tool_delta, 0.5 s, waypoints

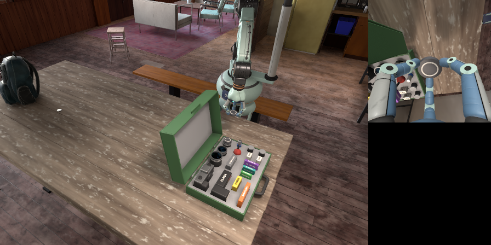R 282 749 1095, -3 100 1, 96 2 29, 44, tips 0 -30 146, 27 15 147, -25 15 147. Base. Camera 921, 1 60 80, 100 -1 0

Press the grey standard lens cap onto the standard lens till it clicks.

R379461504499499486485t500511496i486492495m515492494 B500500500
